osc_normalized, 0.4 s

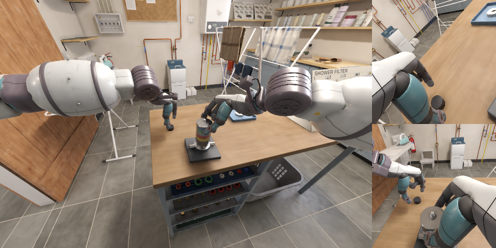R 622 -99 1000, -2 57 -82, 100 4 0, 32, tips 22 23 153, 22 97 154, 8 54 88. L 763 40 925, -1 -4 -100, -95 31 0, 40, tips 22 -17 153, 21 -100 155, 9 -55 92. Base. Camera 254 -5 1286, 80 -4 -60, -5 -100 0

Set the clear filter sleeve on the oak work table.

[0.000, 0.000, 0.040, 0.000, 0.000, 0.000, 0.71, 0.000, 0.000, 0.000, 0.001, -0.009, 0.003, 0.000, 0.000, -0.024, -0.263, -0.128, 0.128, -0.406, 0.081, 0.109, 0.33, 0.000, 0.000, 0.000, 0.000, 0.000, 0.000, 0.000, 0.000, 0.000, 0.000, 0.000, 0.000]
